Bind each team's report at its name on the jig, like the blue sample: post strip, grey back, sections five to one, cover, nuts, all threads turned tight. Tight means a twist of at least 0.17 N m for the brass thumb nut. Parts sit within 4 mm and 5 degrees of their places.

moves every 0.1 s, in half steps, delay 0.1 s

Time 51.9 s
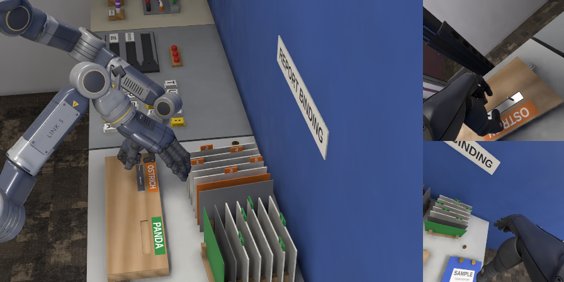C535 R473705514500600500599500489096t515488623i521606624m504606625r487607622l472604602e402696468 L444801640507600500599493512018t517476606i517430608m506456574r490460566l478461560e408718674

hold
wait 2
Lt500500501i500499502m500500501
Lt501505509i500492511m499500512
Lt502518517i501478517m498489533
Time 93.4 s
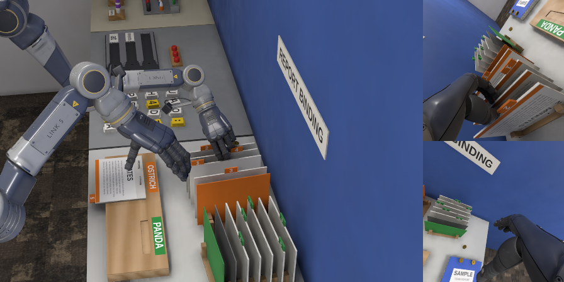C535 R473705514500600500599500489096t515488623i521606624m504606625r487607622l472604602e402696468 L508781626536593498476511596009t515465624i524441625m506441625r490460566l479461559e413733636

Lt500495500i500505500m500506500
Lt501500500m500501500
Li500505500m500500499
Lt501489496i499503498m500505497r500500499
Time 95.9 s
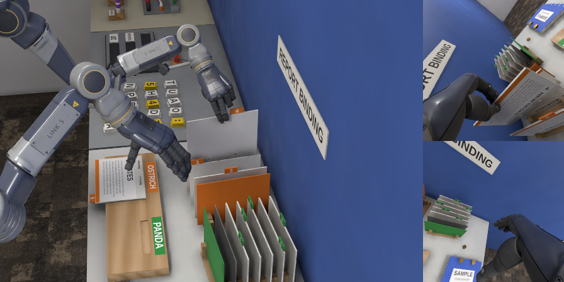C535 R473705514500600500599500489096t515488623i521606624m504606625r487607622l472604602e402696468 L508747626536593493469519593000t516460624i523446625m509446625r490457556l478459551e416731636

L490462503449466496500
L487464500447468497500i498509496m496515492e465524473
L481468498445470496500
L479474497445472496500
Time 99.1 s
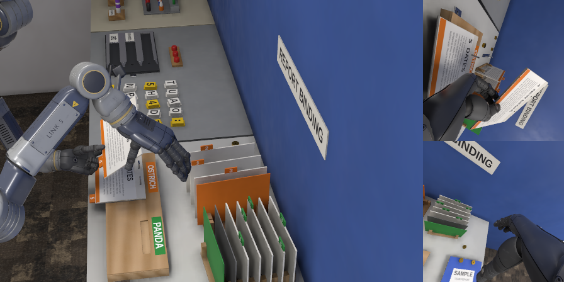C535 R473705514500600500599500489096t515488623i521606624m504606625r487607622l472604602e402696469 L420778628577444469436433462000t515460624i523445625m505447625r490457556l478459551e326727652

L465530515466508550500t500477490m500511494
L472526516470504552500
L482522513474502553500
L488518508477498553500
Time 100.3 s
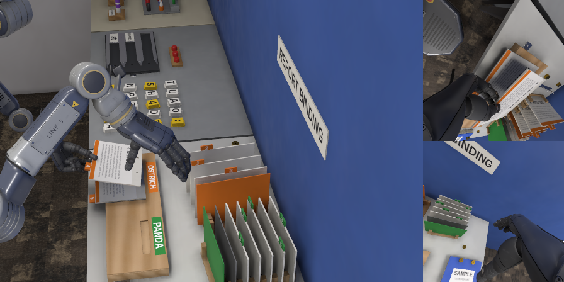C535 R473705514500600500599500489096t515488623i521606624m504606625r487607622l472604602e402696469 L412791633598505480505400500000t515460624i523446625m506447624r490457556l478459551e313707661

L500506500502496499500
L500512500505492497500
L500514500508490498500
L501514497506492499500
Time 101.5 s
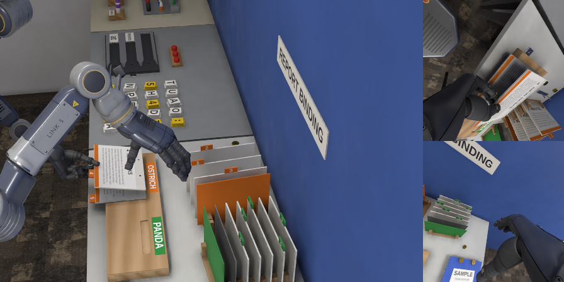C535 R473705514500600500599500489096t515488623i521606624m504606625r487607622l472604602e402696469 L413797633599505488504400496000t515460624i523446625m507447625r490457556l478459551e312713651

L497510504
L498516501
L499518498
L497518499
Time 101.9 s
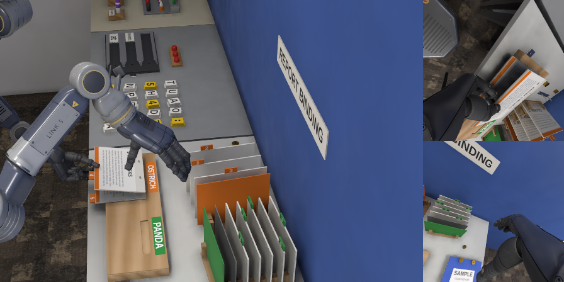C535 R473705514500600500599500489096t515488623i521606624m504606625r487607622l472604602e402696469 L413799633599505488504400496000t515460624i523446625m507447625r490457556l478459551e313714652

L498510501
hold
hold
hold
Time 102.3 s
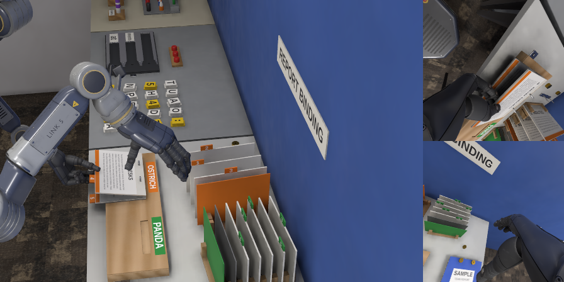C535 R473705514500600500599500489096t515488623i521606624m504606625r487607622l472604602e402696469 L413802633599505488504400496000t515460624i523446625m507447625r490457556l478459551e315715653

L497500499t499488495i499505498m499506497
L496500500t501500500i500501500m500501500
L493500499t500501500i500498500m500498500
L488500499t500502500i500497500m500497500
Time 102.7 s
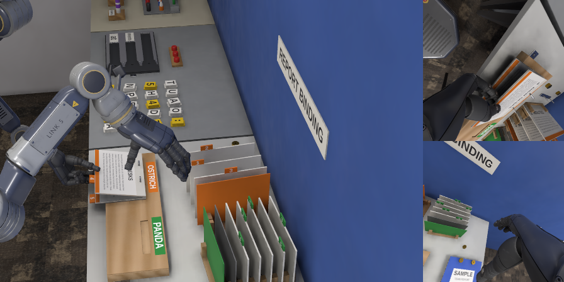C535 R473705514500600500599500489096t515488623i521606624m504606625r487607622l472604602e402696469 L413802633599505488504400496000t515462625i523446625m507447625r490457556l478459551e315715653

L484502499t499503500i500496500m500496500
L479504499t499504500i500495500m500495500r500501502l500501501
L474506497r500503503l500501504
L467504496m499498500r500502506l500501503
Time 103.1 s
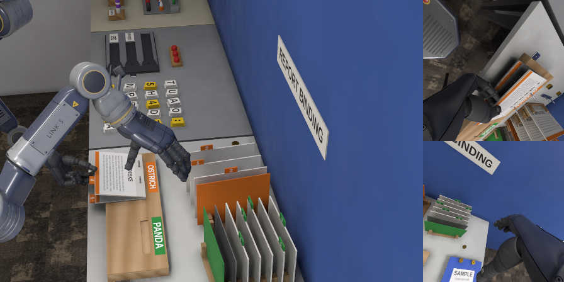C535 R473705514500600500599500489096t515488623i521606624m504606625r487607622l472604602e402696469 L410802633599505488504400496008t515465625i523441625m507442625r490458556l478459551e314714654

L460502495m499499500r500501504l501501506
L457500494502502499500i500501500r500500503l501501504
L469496495515506495500i500502500r500500502l501501504
L484494499531512490500r500500502l500500502
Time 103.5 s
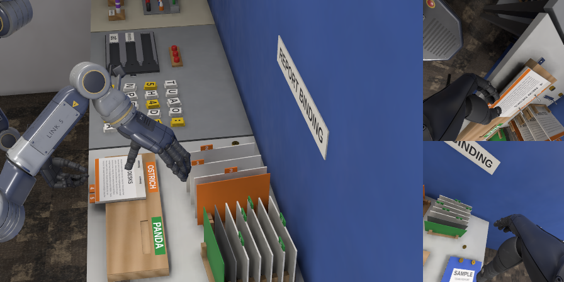C535 R473705514500600500599500489096t515488623i521606624m504606625r487607622l472604602e402696469 L402803632599505487504400495012t515466625i523439625m506440625r490460562l479460557e313712656

L492488497543520488500i500501500r500500502
L497482495549524487500r500500502l500500501
L503478492552528488500r500500502
L508474489555530489500r500500502
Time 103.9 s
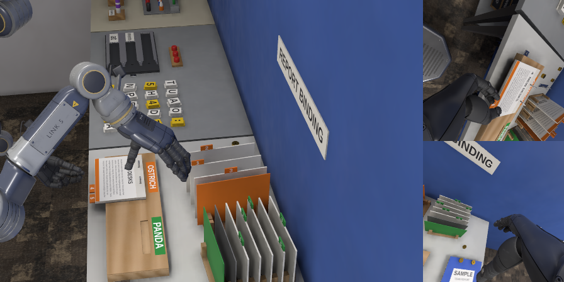C535 R473705514500600500599500489096t515488623i521606624m504606625r487607622l472604602e402696469 L400800630597502475493406466011t515466625i523440625m506440625r490460564l478461559e310711649

L516470488553530490500
L524468486552530493500
L530464483552532493500
L535462481551534495500
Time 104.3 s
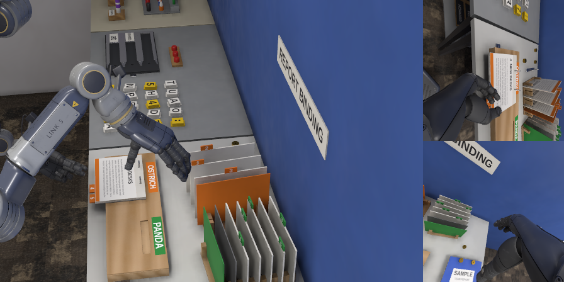C535 R473705514500600500599500489096t515488623i521606624m504606625r487607622l472604602e402696469 L404794627589510455475428435011t515466625i523440625m506440625r490460566l479461559e308710642

L542458477549534496500
L549456476549536496500
L553456476548536499500
L559454476547536500500
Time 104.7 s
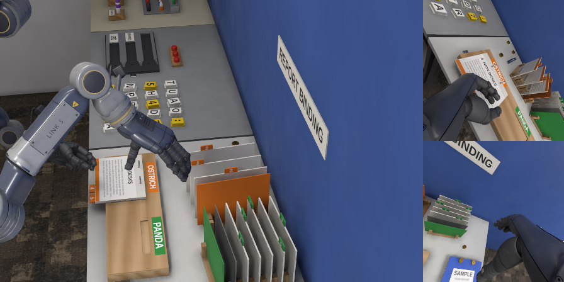C535 R473705513500600500599500489096t515488623i521606624m504606625r487607622l472604602e402696469 L413786621575527440454457422011t515466625i523440625m506440625r490460566l479461559e306709638

L564452476545538500500
L568452476545538500500
L572452474543538501500
L576454474541540502500
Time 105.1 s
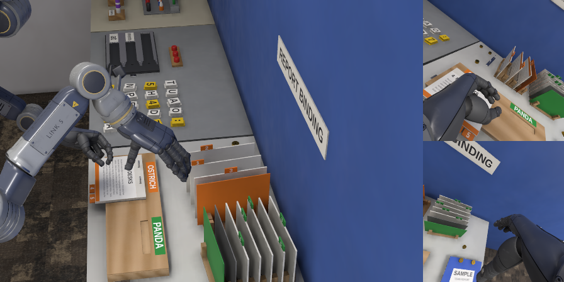C535 R473705513500600500599500489096t515488623i521606624m504606625r487607622l472604602e402696469 L426777615557550435432483428011t515466625i523440625m506440625r490460566l479461559e309714637

L580456477538540501500
L583456478538540501500
L583456479538540501500
L585458479537540502500
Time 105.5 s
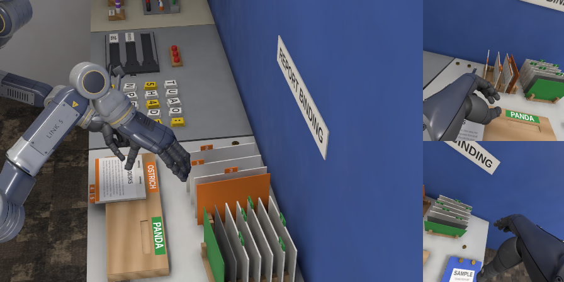C535 R473705513500600500599500489096t515488623i521606624m504606625r487607622l472604602e402696469 L443768610537570439414502450011t515466625i523440625m506440625r490460566l479461559e325728647

L587462478537540502500
L587464478536542500500
L584468481533542499500
L582472485531544500500
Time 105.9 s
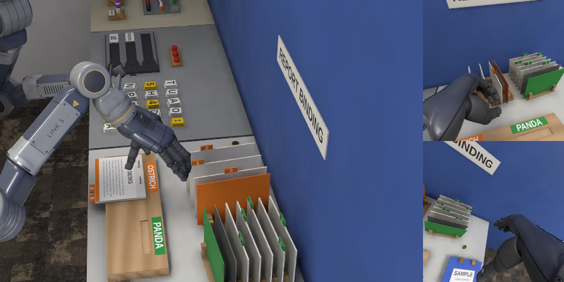C535 R473705514500600500599500489096t515488623i521606624m504606625r487607622l472604602e402696469 L462760605519585452402510481011t515466625i523440625m506440625r490460566l479461559e353743641

L582476487532546498500
L586478489533546495500
L585480492532548493500
L583484497531550491500
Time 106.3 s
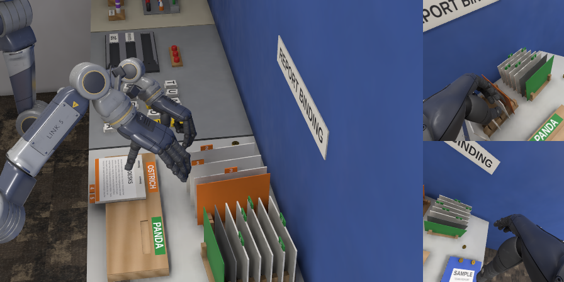C535 R473705513500600500599500489096t515488623i521606624m504606625r487607622l472604602e402696468 L480756602506595469402511517011t515466625i523440625m506440625r490460566l479461559e383744615

L578492500531550490500
L572500503528552489500
L564510504527552487500
L557518503527552482500
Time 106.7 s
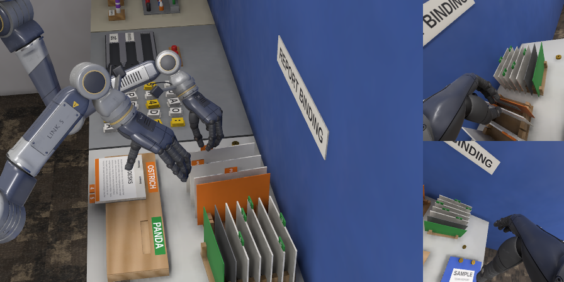C535 R473705513500600500599500489096t515488623i521606624m504606625r487607622l472604602e402696468 L498754602503599489417509555011t515466625i523440625m506440625r490460566l479461559e407734610

L548526503523552480500
L538534506523552478500e537476516
L527542505520552477500
L516546506517550476500
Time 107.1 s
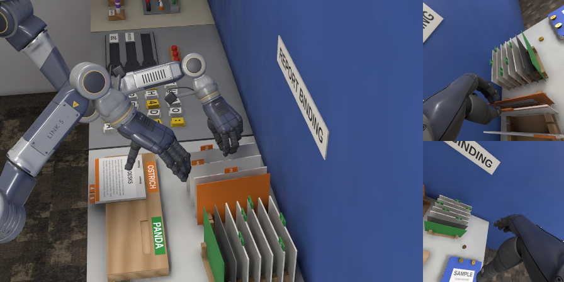C535 R473705513500600500599500489096t515488623i521606624m504606625r487607622l472604602e401696468 L510760604516599505446505584011t515466625i523440625m506440625r490460566l479461559e417728614

L506540504514540478500
L499532503510528484500
L496518502505514491500
hold
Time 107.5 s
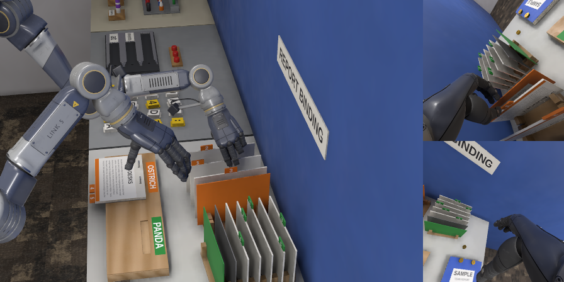C535 R473705514500600500599500489096t515488623i521606624m504606625r487607622l472604602e401696468 L513769604532594508474501597011t515466625i523440625m506440625r490460566l479461559e418728617

hold
hold
L498508501
L499518503
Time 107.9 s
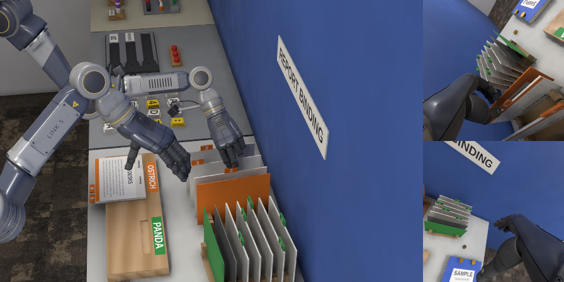C535 R473705513500600500599500489096t515488623i521606624m504606625r487607622l472604602e402696468 L513770604534594508476501597011t515466625i523440625m506440625r490460566l479461559e418728617

L497524504500498500500
L496522502
L496518502
L496514502
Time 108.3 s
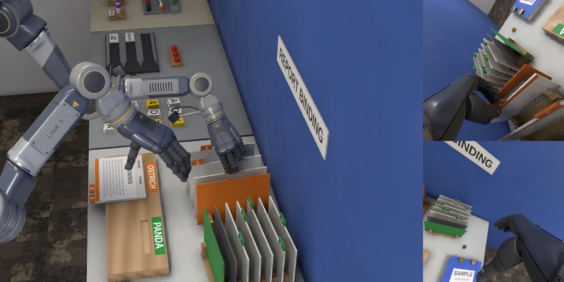C535 R473705513500600500599500489096t515488623i521606624m504606625r487607622l472604602e402696468 L514775605533594508475500597011t515466625i523440625m506440625r490460566l479461559e418728617

L496510502
L498506501
hold
hold
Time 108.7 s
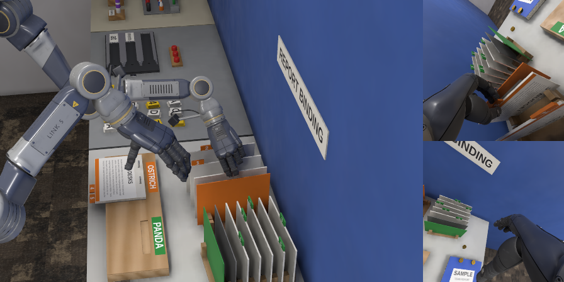C535 R473705513500600500599500489096t515488623i521606624m504606625r487607622l472604602e402696468 L513777605533594508475500597011t515466625i523440625m506440625r490460566l479461559e417729618

L496498502
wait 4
L497498504
hold
hold
hold
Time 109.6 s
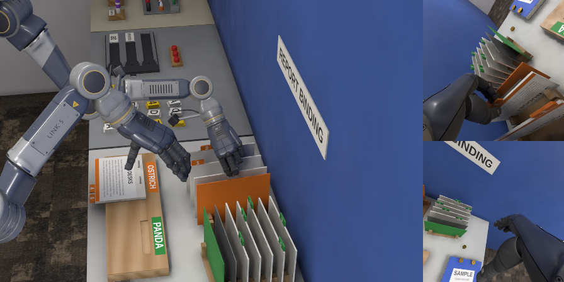C535 R473705513500600500599500489096t515488623i521606624m504606625r487607622l472604602e402696468 L513777605533594508475500597011t515466625i523440625m506440625r490460566l479461559e417729618

Lt500494500i500505500m500505500
hold
Lt500494500i500505500m500505500
Lt500494500i500506500m500505500
Lt500497499i500504500m500501500
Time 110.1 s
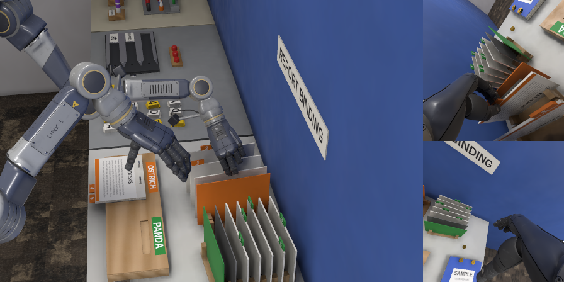C535 R473705513500600500599500489096t515488623i521606624m504606625r487607622l472604602e402696468 L513777605533594508475500597002t515462625i524445626m506444625r490460566l479461559e417729618

Lt501489496i499505498m499504498r500500499l500500499
Lt503479491i498508495m499507495r500500497l500500497
L498498501t504473488i497511494m499511494l501500497
L498494501t503475489r500500497
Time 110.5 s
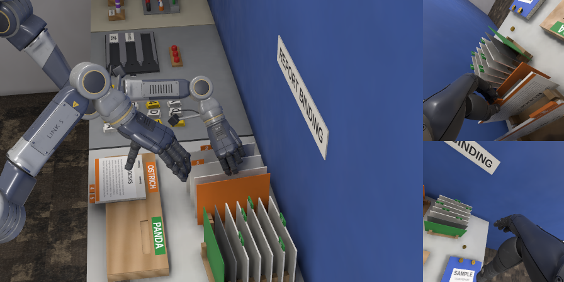C535 R473705513500600500599500489096t515488623i521606624m504606625r487607622l472604602e402696468 L513777605533594508475500597000t515459624i524446625m506445625r490460564l478461558e417729618

L498488501i497512495r500500497l501499498
L496480502l501499498
L496470502r500500497l500500498
L497458499r500500497l500500498
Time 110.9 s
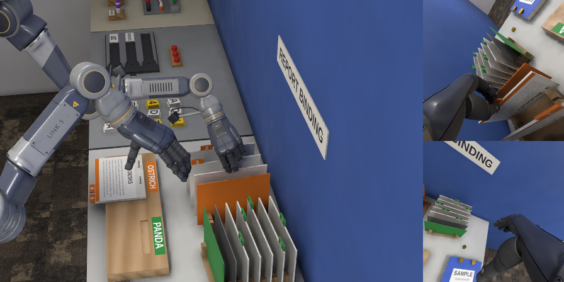C535 R473705513500600500599500489096t515488623i521606624m504606625r487607622l472604602e402696468 L513774605533594508475500597000t515459624i524446625m506445625r490460561l479460555e417729618

L497446499
L498434501r500499497l500499498
L498424501
L498414501
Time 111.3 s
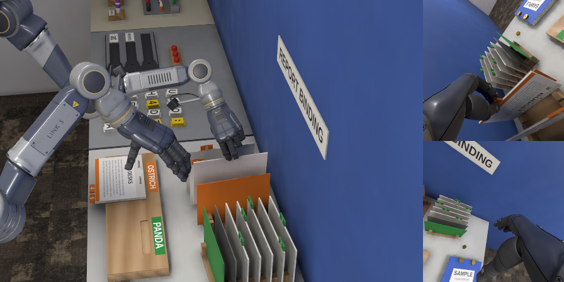C535 R473705513500600500599500489096t515488623i521606624m504606625r487607622l472604602e402696468 L514762605534594508475501597000t515459624i524446625m506445625r490460558l479460553e419728617

L496408502r499499499l500499499e526472490
L494404501506500495500
L487406502517498485500
L475410503526498476500m499511494r500498499
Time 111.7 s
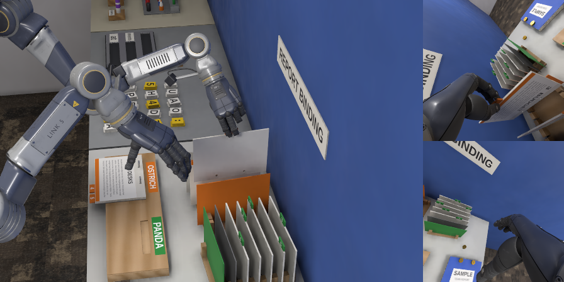C535 R473705514500600500599500489096t515488623i521606624m504606625r487607622l472604602e401696468 L513742605537592511475498597000t515459624i524446625m506445625r490459557l478458552e422723615

L459414507534500470500
L439428512541502469500
L422450518546504471500
L411474523547506473500
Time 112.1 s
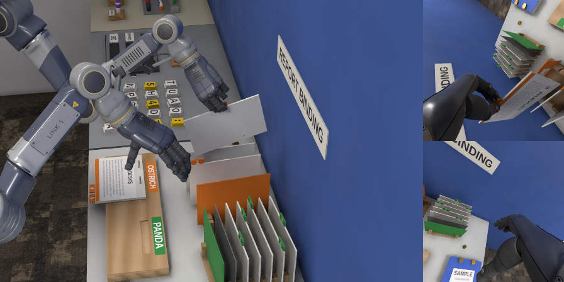C535 R473705513500600500599500489096t515488623i521606624m504606625r487607622l472604602e401696468 L504725608556576534473478594000t515459624i524446625m506445625r490457556l478458551e417728614

L404496527546508475500
L400516528546510480500
L398530528546512484500
L398542528545514487500
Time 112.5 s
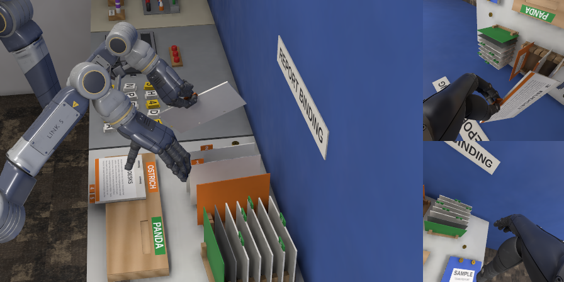C535 R473705513500600500599500489096t515488623i521606624m504606625r487607622l472604602e401696468 L483724614570549552472452583000t515459624i524446625m506445625r490457556l478458551e399740619

L397550530543514488500
L399554529539514490500
L401558526539514492500
L403564525539516494500e342464586
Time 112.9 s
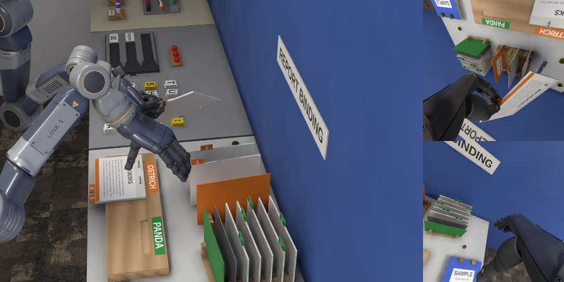C535 R473705513500600500599500489096t515488623i521606624m504606625r487607622l472604602e402696468 L462734619579526555476431568000t515459624i524446625m506446625r490457556l478458551e367746631

L404568527539518494500
L407570528538518495500
L408574525536518496500
L411578523536520496500
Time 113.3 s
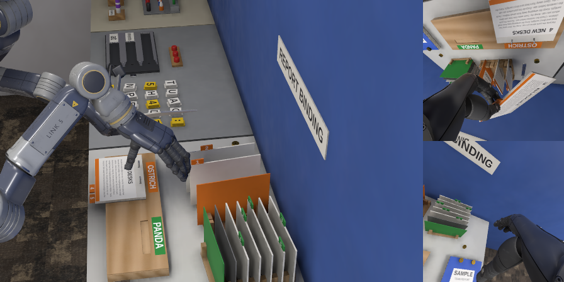C535 R473705514500600500599500489096t515488623i521606624m504606625r487607622l472604602e402696469 L442748625587507549480415548000t515459624i524446625m506446625r490457556l478458551e334733650

L414578524536522496500
L417580522535526499500
L421580521533528499500
L426582521533532499500
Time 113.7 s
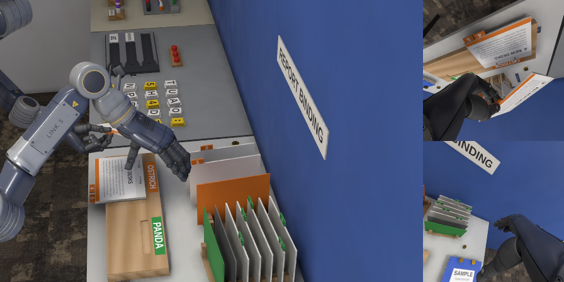C535 R473705514500600500599500489096t515488623i521606624m504606625r487607622l472604602e402696469 L424765629595495532486405528000t515459624i524446625m506446624r490457556l478458551e319715662

L431582523533534499500
L443580521530538499500
L459576520529542499500
L475564517523540502500
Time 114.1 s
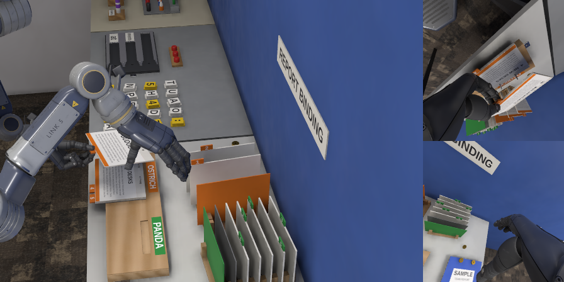C535 R473705514500600500599500489096t515488623i521606624m504606625r487607622l472604602e402696469 L410783632599490503490401508000t515459624i524446625m506446624r490457556l478458551e322709672

L490542512517534503500
L498522505510522502500
L499508503
hold
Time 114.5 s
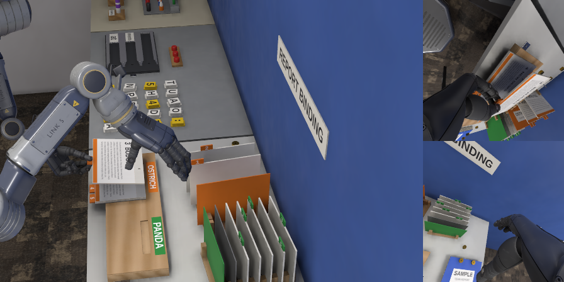C535 R473705514500600500599500489096t515488623i521606624m504606625r487607622l472604602e402696469 L409792633598493481492400499000t515459624i524446625m506446624r490457556l478458551e331709681

hold
L499498498
hold
hold
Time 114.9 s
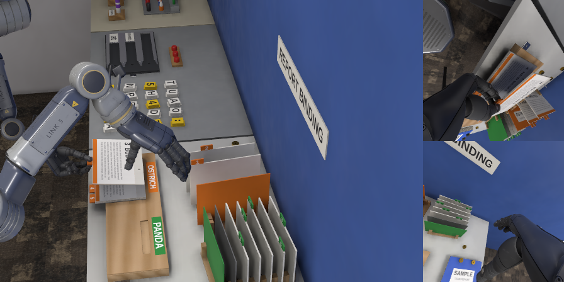C535 R473705514500600500599500489096t515488623i521606624m504606625r487607622l472604602e402696469 L409792633598493481492400499000t515459624i524446625m506446624r490457556l478458551e331709681

L499500498
Li497513495m499509496l500500499
hold
hold
L499510498495502498500
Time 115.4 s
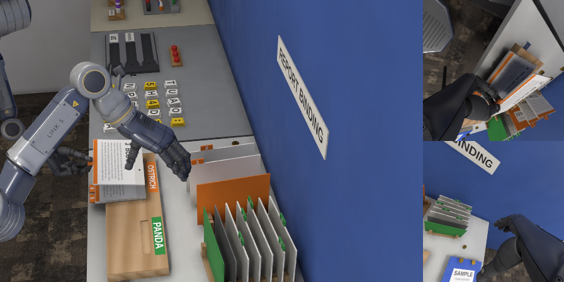C535 R473705514500600500599500489096t515488623i521606624m504606625r487607622l472604602e402696469 L409792633598493481493400499000t515459624i524446625m506446624r490457556l478458551e331710680

L499520498491502500500
L499522498494500501500
L498518501
L496514500
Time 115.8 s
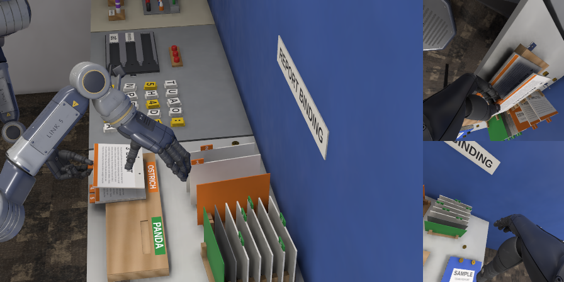C535 R473705514500600500599500489096t515488623i521606624m504606625r487607622l472604602e402696469 L409795632598492481493400503000t515460624i524446625m506446624r490457556l478458551e334712681

L497510499
L499506498
L499504498
L496506502
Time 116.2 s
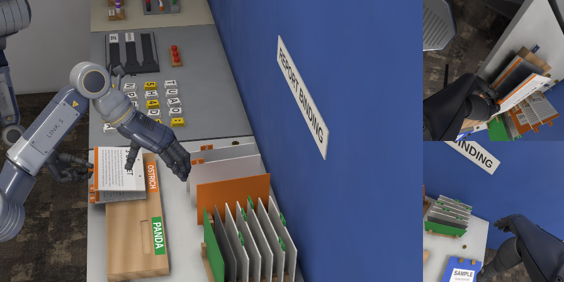C535 R473705514500600500599500489096t515488623i521606624m504606625r487607622l472604602e402696469 L409798632598492481493400503000t515460624i524446625m506446625r490457556l478458551e336714680

L497506504
L499510503
L500514500
L499514498
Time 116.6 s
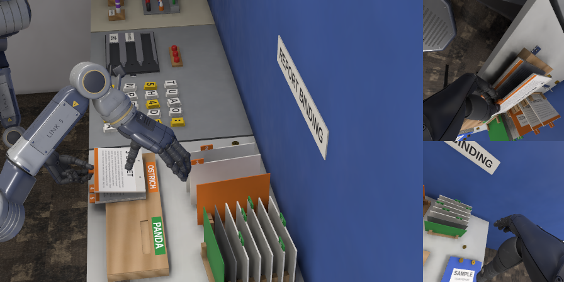C535 R473705514500600500599500489096t515488623i521606624m504606625r487607622l472604602e402696469 L409800633598492481493400503000t515460624i524446625m506446625r490457556l478458551e336715680

L497514499
hold
hold
Li496514494
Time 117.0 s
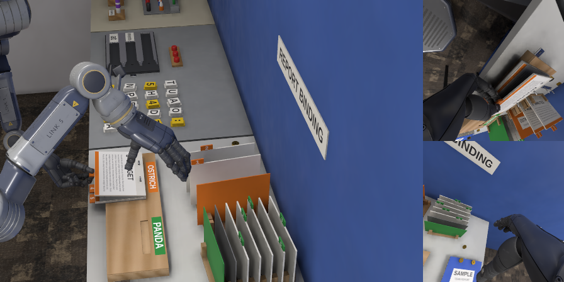C535 R473705514500600500599500489096t515488623i521606624m504606625r487607622l472604602e402696469 L409803632598492481493400503000t515460624i524446625m506446625r490457556l478458551e338717679

hold
hold
hold
L498500501499500498500
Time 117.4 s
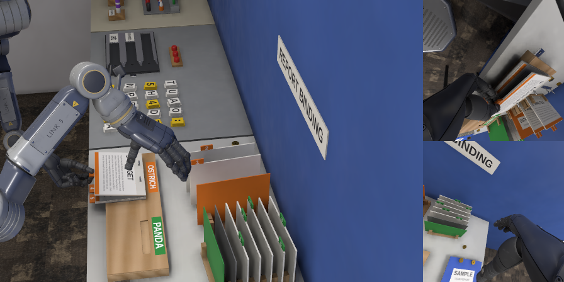C535 R473705514500600500599500489096t515488623i521606624m504606625r487607622l472604602e402696469 L409803632598492481493400503000t515460624i522446625m506446625r490457556l478458551e338717679

L496500502
hold
hold
hold
L497500499t501487495i499507497m500504498
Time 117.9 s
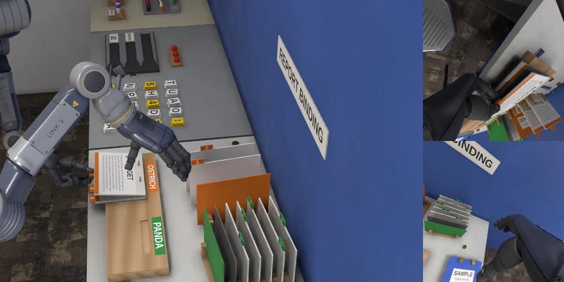C535 R473705514500600500599500489096t515488623i521606624m504606625r487607622l472604602e402696469 L409803633598492481492400504000t515460624i522446625m506446624r490457556l478458551e338717679

Lt500501500i500501500m500501500
L496498500500500500500t500502500i500498500m500499500
L496498500t500502500i500497500m500497500
Lt500502500i500496500m500496500
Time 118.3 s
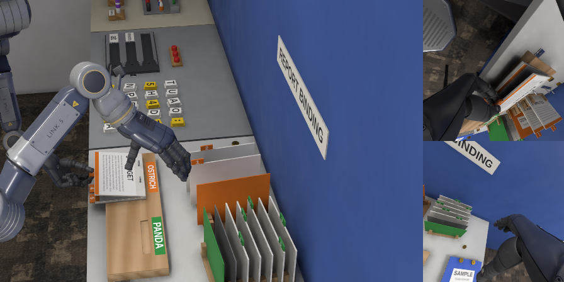C535 R473705514500600500599500489096t515488623i521606624m504606625r487607622l472604602e402696469 L408803632598492481493400503003t514462625i522444626m506445625r490457556l478458551e338717679

Lt500505500i500496500m500495500r500501502l500501501
Lt500504500m500496500r500503504l501502505
Li501499500r500501505l500501504
Li501500500r500501503l501502504
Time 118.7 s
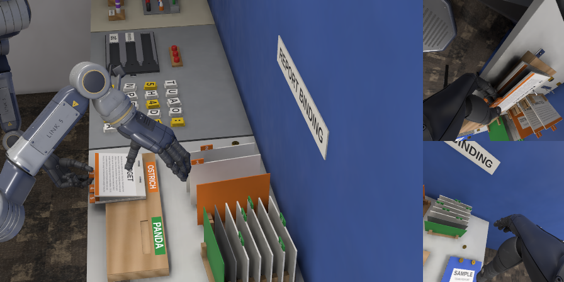C535 R473705514500600500599500489096t515488623i521606624m504606625r487607622l472604602e402696469 L408803632598492481493400503012t514466625i523439626m506439625r490459559l478460553e338717679

Lt501500500r500499504l501501504
L496500500i501500499m500501500l501501504
L493500499r500499503l500499503
L488502499r500500502l500500502
